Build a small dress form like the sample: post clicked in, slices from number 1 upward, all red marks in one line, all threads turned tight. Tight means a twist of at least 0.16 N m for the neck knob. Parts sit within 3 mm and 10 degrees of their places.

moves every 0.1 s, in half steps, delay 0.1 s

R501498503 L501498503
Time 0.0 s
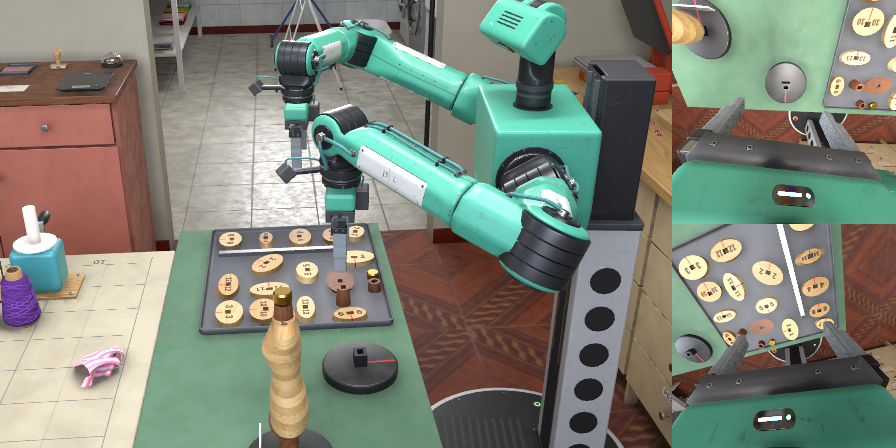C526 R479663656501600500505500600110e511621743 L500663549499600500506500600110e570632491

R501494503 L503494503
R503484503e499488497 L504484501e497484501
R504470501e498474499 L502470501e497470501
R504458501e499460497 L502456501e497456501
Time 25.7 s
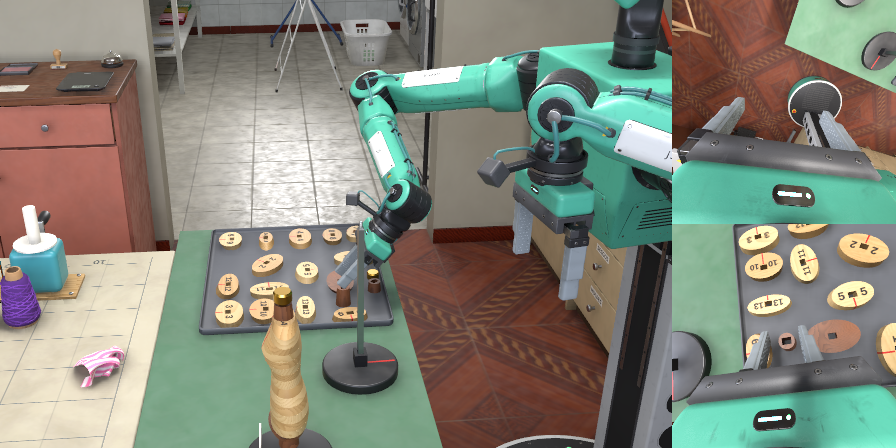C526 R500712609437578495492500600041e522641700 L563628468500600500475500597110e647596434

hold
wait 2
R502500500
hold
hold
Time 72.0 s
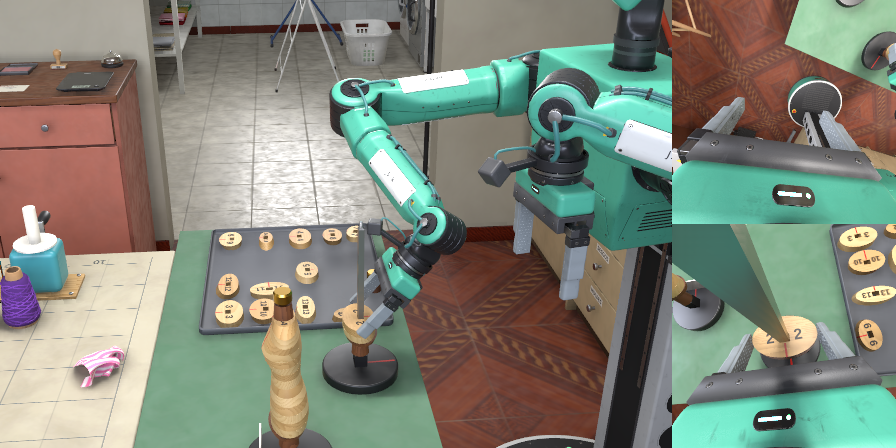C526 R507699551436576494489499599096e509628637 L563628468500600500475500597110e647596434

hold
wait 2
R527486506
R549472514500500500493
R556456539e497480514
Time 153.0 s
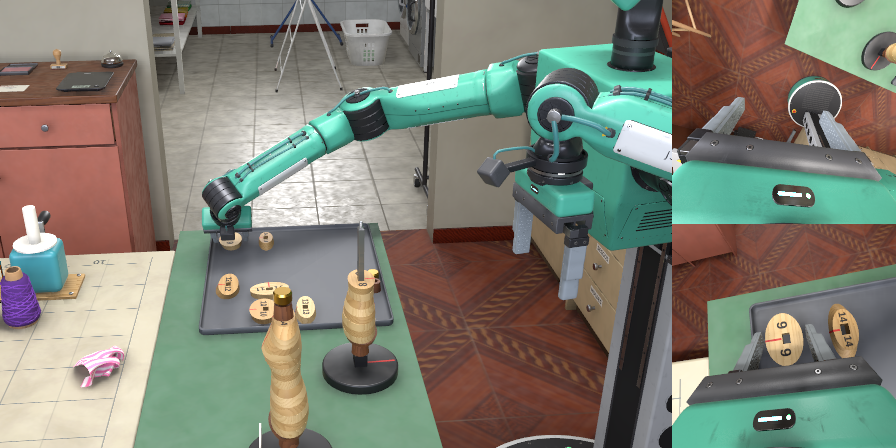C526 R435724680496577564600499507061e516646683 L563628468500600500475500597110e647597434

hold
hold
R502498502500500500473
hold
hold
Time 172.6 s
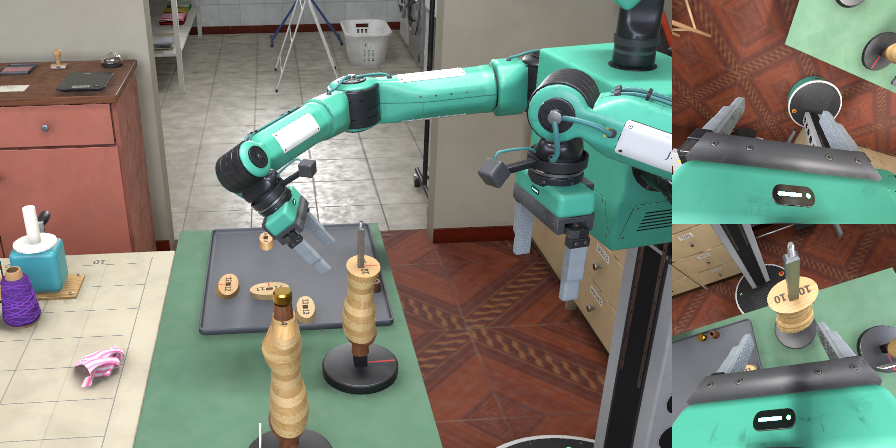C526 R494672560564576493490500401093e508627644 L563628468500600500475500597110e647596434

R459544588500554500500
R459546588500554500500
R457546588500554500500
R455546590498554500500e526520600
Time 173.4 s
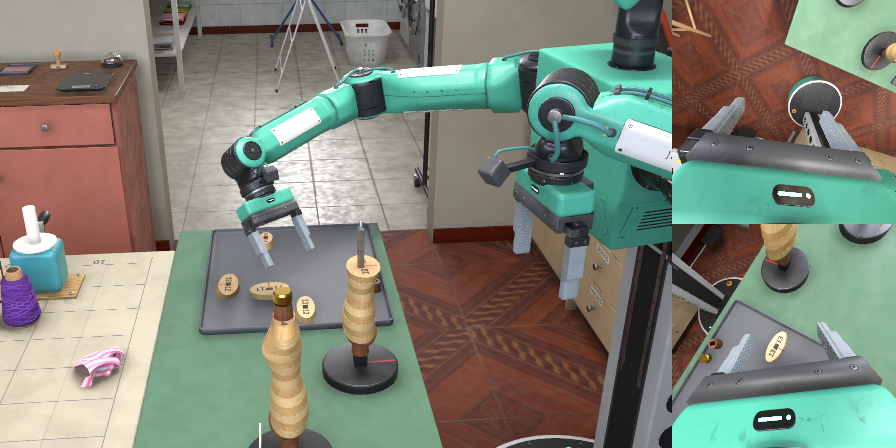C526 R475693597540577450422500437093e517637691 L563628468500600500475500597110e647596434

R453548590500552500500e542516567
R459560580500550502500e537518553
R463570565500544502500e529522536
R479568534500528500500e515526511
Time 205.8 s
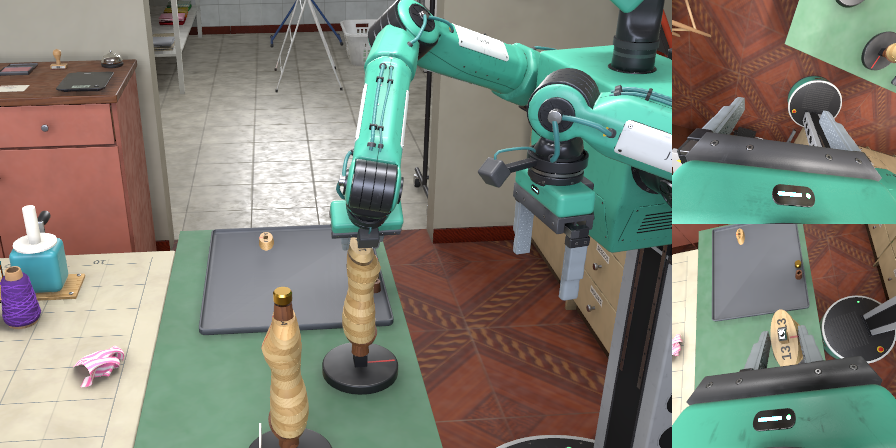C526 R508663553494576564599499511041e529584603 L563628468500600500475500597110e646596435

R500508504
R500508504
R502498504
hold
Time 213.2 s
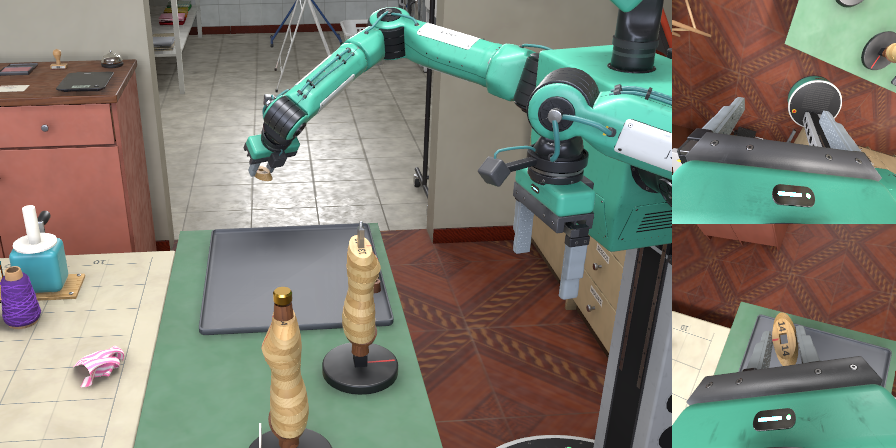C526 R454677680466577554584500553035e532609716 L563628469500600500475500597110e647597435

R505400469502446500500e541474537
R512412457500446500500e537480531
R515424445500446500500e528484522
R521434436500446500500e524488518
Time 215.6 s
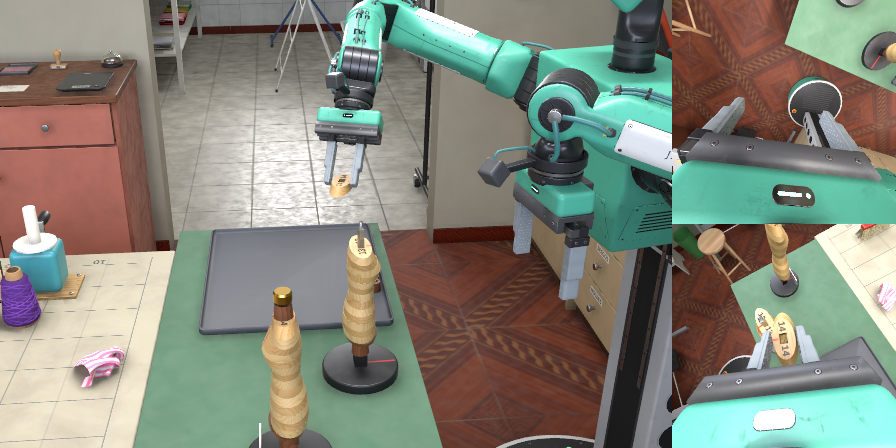C526 R501641564488577437402501520035e521593693 L563628468500600500475500597110e647597435

R540520428498456498500
R526524456498466498500
R515516483498482500500
hold
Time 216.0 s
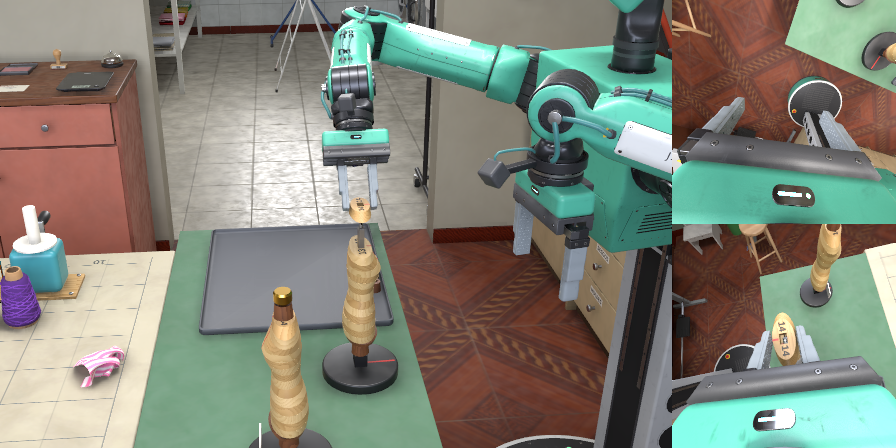C526 R508645550507577436400502491035e513600679 L563628468500600500475500597110e647597435

hold
hold
R500516502
R498534504e496516498
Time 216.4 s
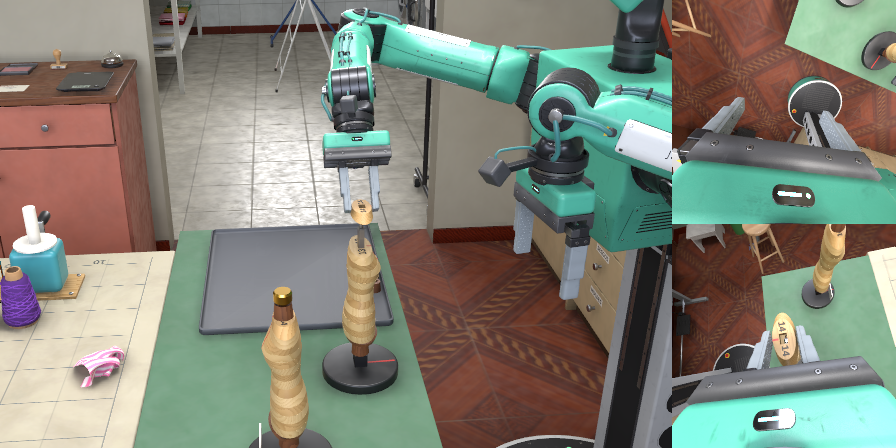C526 R509645550507576436400501490035e513601678 L563628468500600500475500597110e647597435

R500534504e496516498
R500522504e498508498
R502516504
R502512504
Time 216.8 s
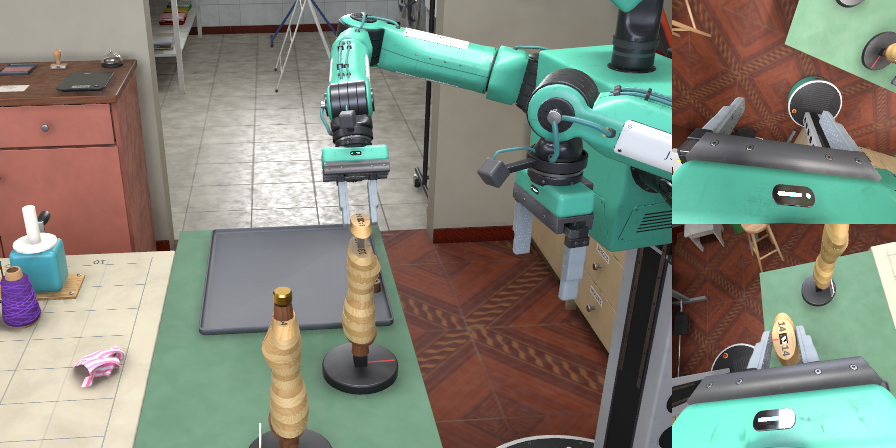C526 R508652550507576436400502491035e512603678 L563628468500600500475500597110e647596435

R502508504
hold
hold
hold
R502506502
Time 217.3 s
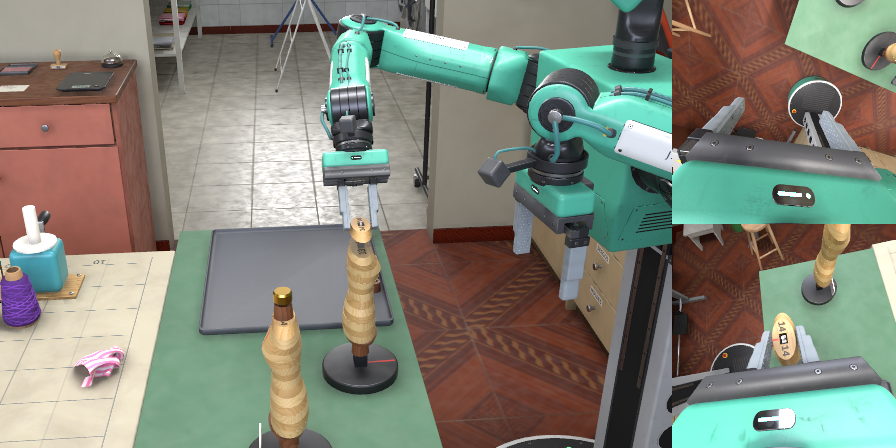C526 R509654550507577436400502491035e512604678 L563628468500600500475500597110e647597435

R502516502
R502522502
R502522502
R502520502
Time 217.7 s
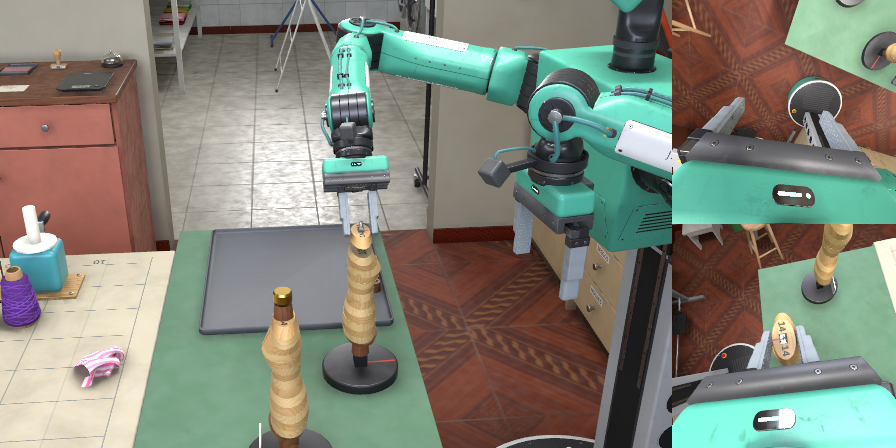C526 R509657550507576436400501491035e512606678 L563628468500600500475500597110e647597435

R502518504
R502512504
hold
hold
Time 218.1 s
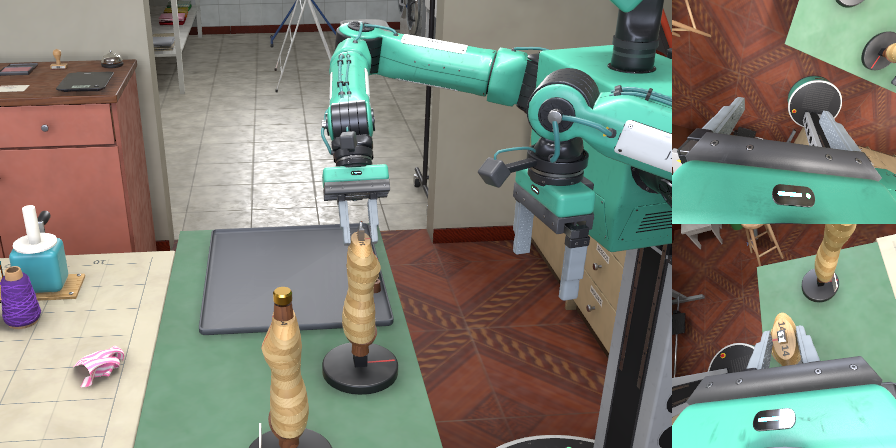C526 R509661550507576436400501491035e512608678 L563628468500600500475500597110e647597435

hold
R500498502500500500511
hold
hold
hold
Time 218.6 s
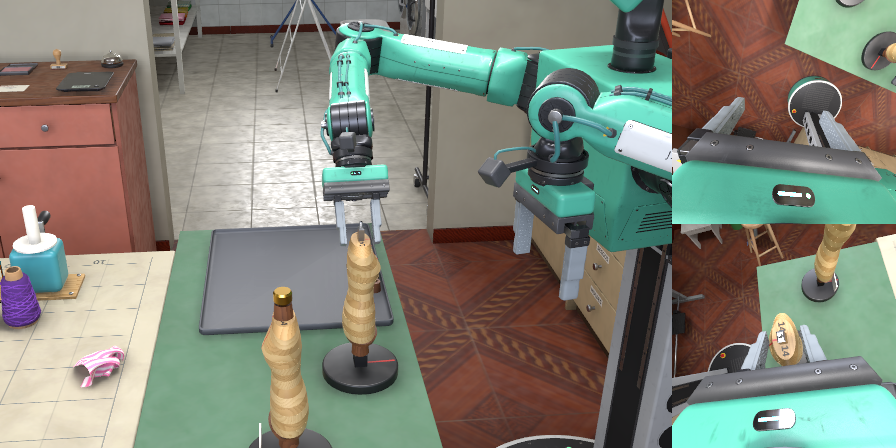C526 R509661550507577436400502491046e512608678 L563628468500600500475500597110e647597435

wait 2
R501484530e508496525
R499476560500496500490e516500553
R499486586498482500500e522522572
R504508596498466500500e524540576
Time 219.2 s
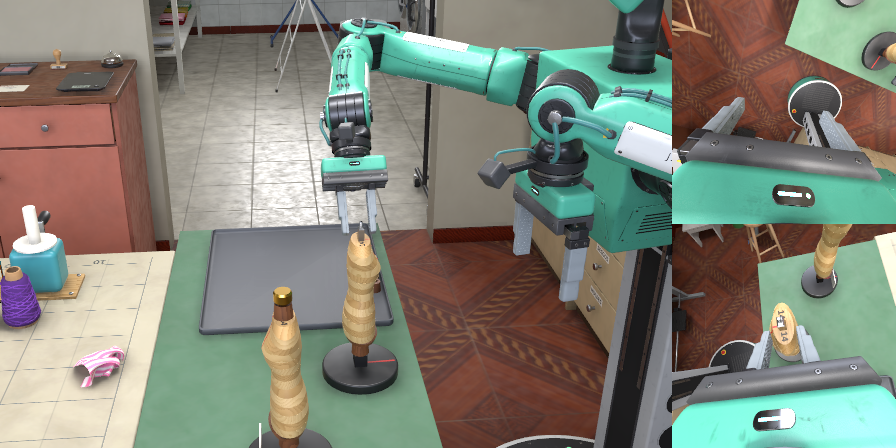C526 R508658557509577436401501488036e513607683 L563628468500600500475500597110e647597435

R510532590500454502500
R514546573500448502500
R515556565500446500500
R515556563500446500500
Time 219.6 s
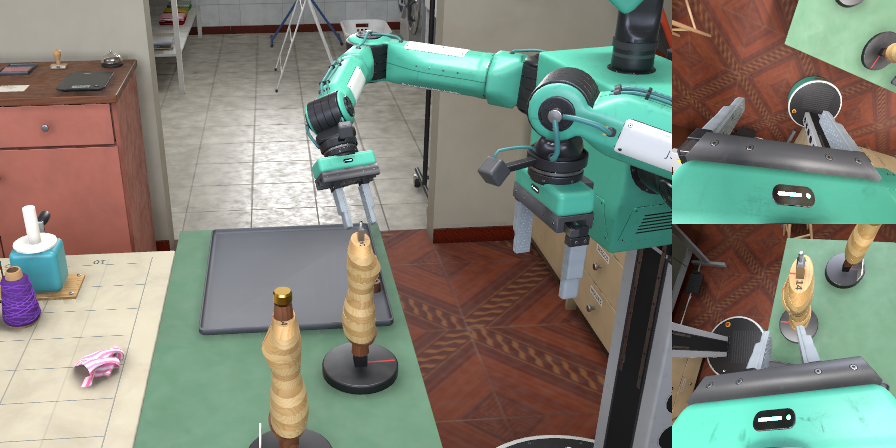C526 R510665574528576442410500457036e518617696 L563628468500600500475500597110e647597435

R516556567500446500500e505536510
R514556567500446502500
R512556567500446502500
R512554567502446500500
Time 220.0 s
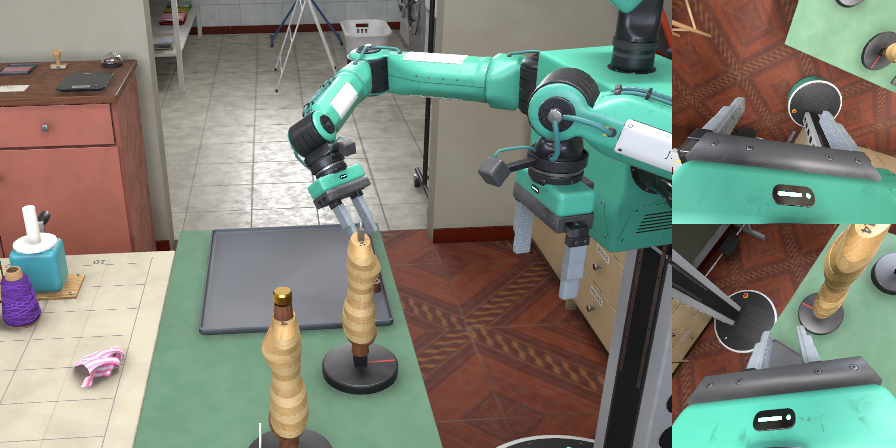C526 R513677588548576456433500426036e519626699 L563628468500600500475500597110e647597435

R512554569502448500500
R512556569500448500500e497520490
R510556569500446502500e497512492
R510554569500446502500
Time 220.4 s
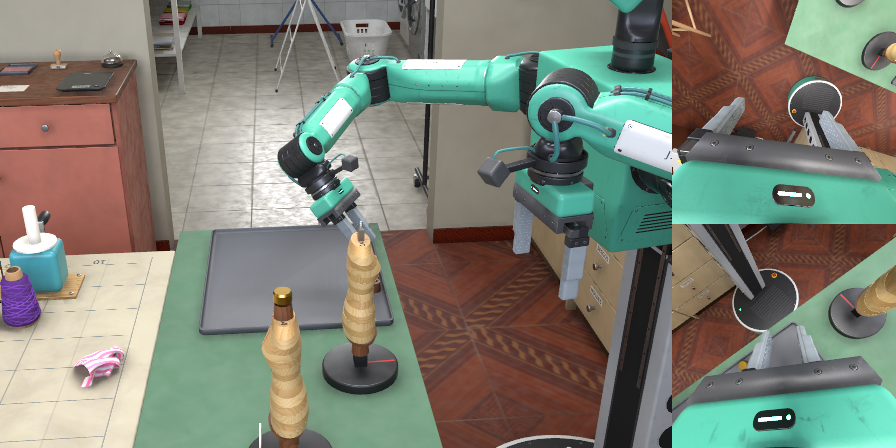C526 R514689602561576477465500406036e519631699 L563628468500600500475500597110e647597435

R510554567502448502500
R510558567502448500500
R514570565502450500500
R517578559500458500500e502522496
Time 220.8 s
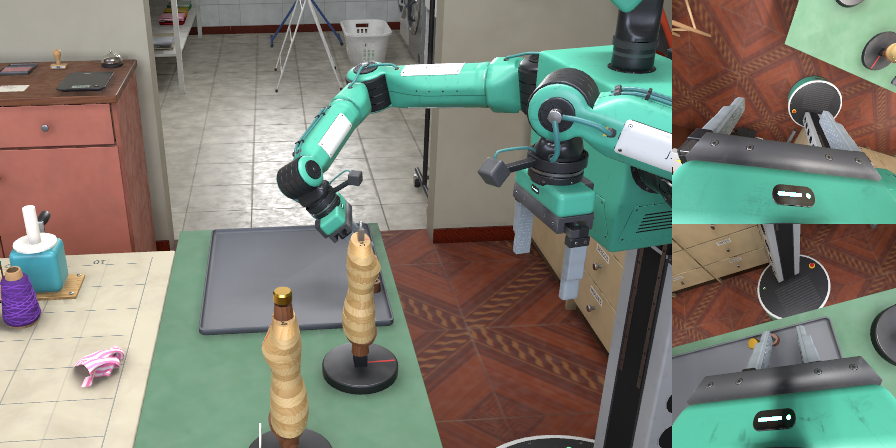C526 R516701616565576502503500400036e519635697 L563628468500600500475500597110e647597435

R521572540500472502500
R518556523500486502500
R513530509
R504510504
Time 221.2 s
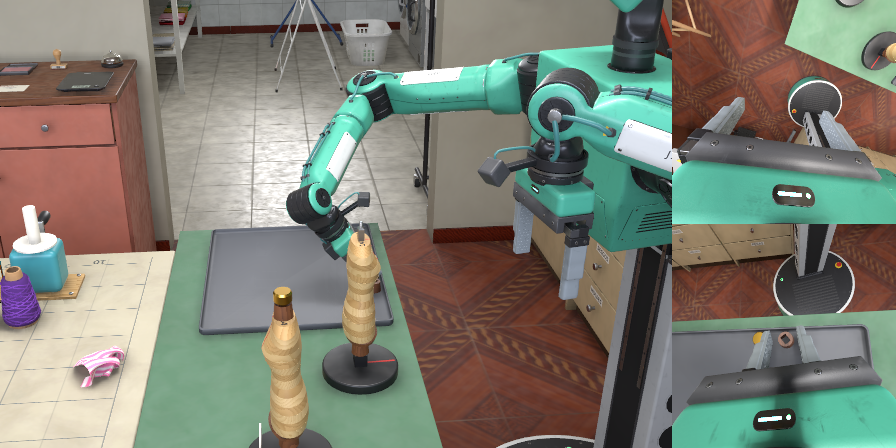C526 R520715623563576513520500402036e520640697 L563628468500600500475500597110e647597435

hold
hold
R504518500
R506536499
R504542502
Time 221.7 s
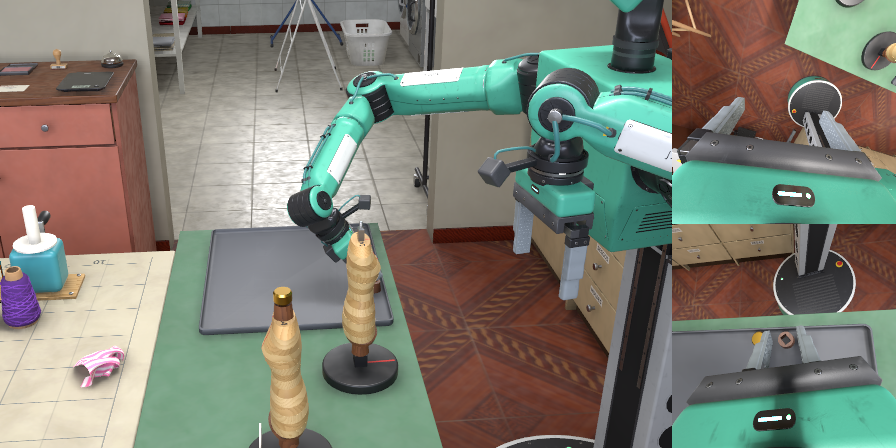C526 R520716623563577513520500402036e520641696 L563628468500600500475500597110e647597435

R500534502
R502522502
hold
hold
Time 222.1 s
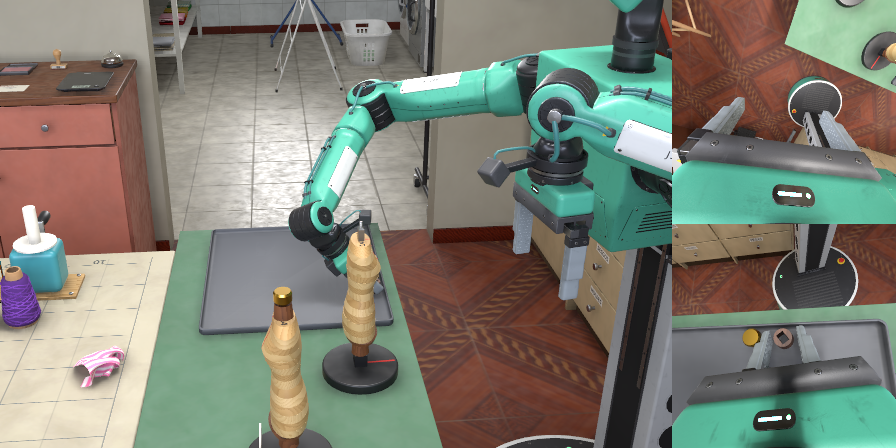C526 R520724623563576513520500402036e520645695 L563628468500600500475500597110e647597435

hold
R500498502500500500473
hold
hold
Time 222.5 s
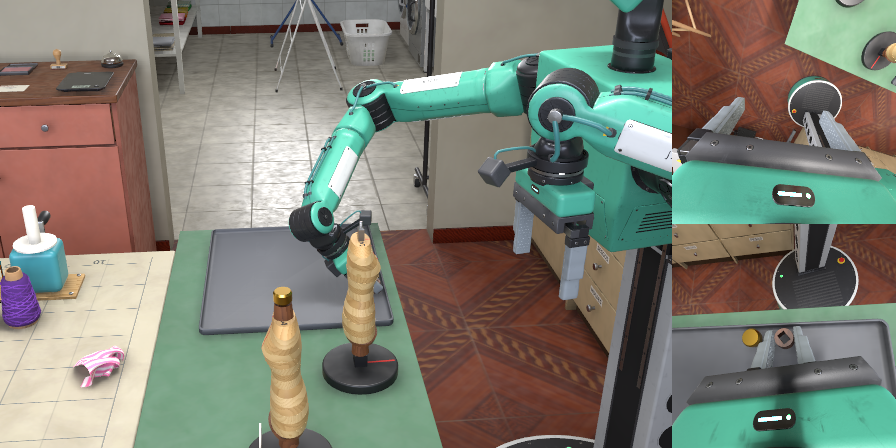C526 R520724623563577513520500402027e520645695 L563628468500600500475500597110e647597435

hold
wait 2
R502468500
R502434496500504500500e497466510
R500406482500516500500e497456514
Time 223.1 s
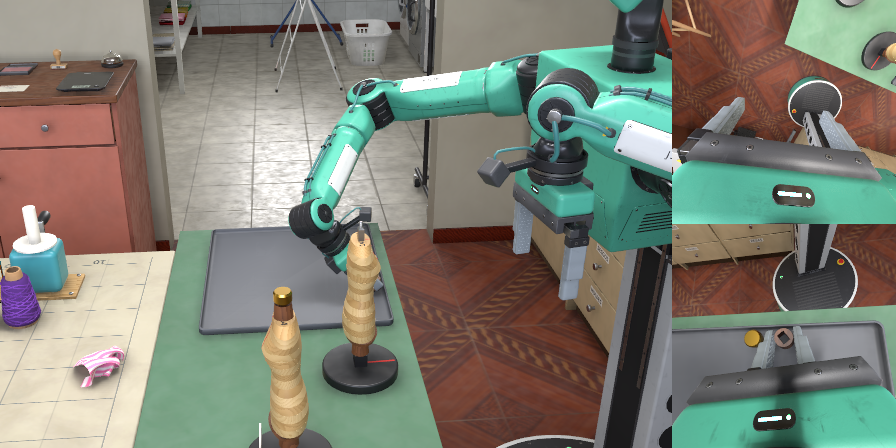C526 R520720623563577513520500402027e520645695 L563628468500600500475500597110e647597435

R501396466500532500500e499460514
R498404452500544500500e504468518
R497420444500550500500e503476514
R497432440498552498500e503478512
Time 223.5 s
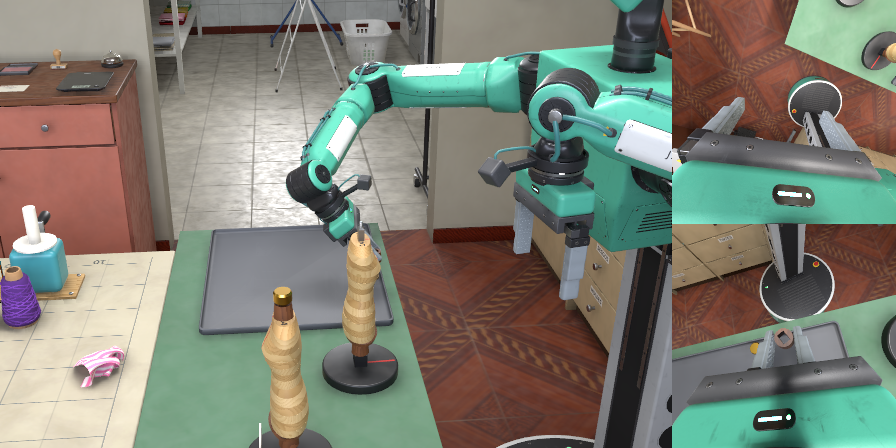C526 R520700615564577498495501400027e520636699 L563628468500600500475500597110e647597435

R495436440498554498500
R495436440498554500500
R495436440500554500500
R493434442500554500500
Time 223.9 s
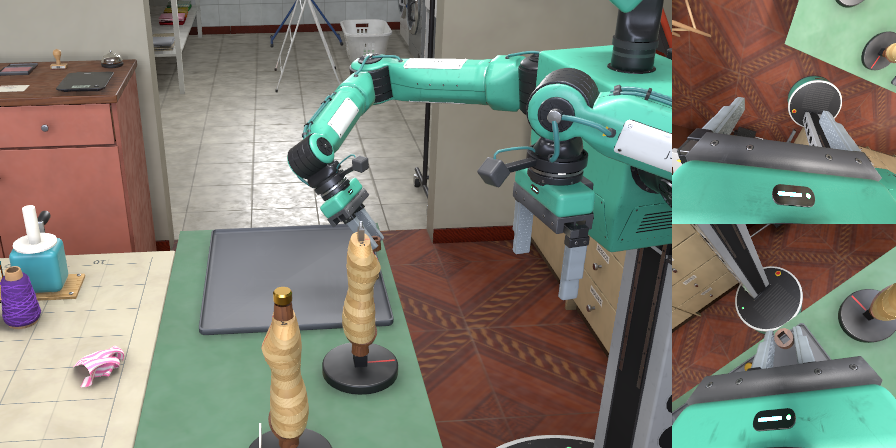C526 R519687602558577473458500409027e521631702 L563628468500600500475500597110e647597435

R491436443498554500500e503476508
R491438443498554500500e500468504
R491438443498554500500
R491440443500554500500
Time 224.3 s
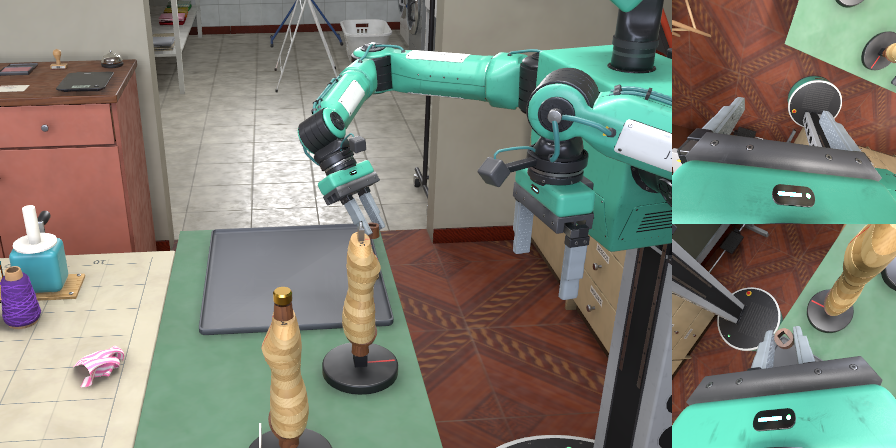C526 R516674589543577453426500432027e522626704 L563628468500600500475500597110e647596435

R491438441500554500500
R491440441498554500500e490456481
R489442443498554500500e490448477
R487444443498554500500e489438469
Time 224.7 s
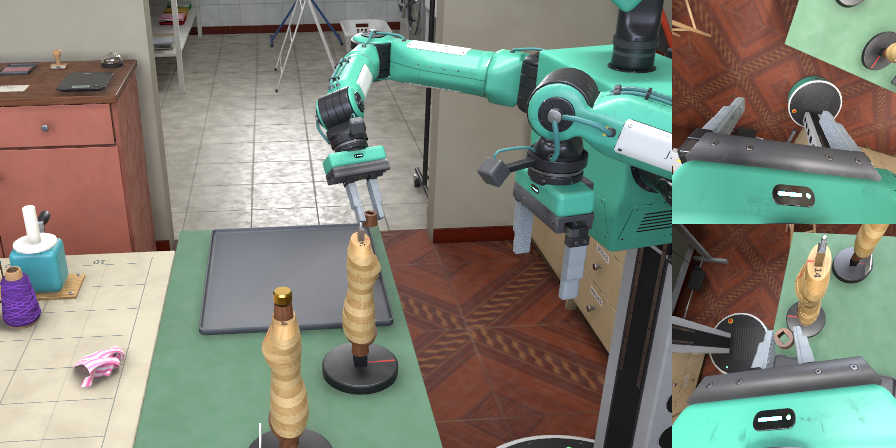C526 R514662577522577440406500465027e521618702 L563628468500600500475500597110e647596435

R489448441500554500500
R489448439500554500500
R489452439500554500500
R489460439498554500500
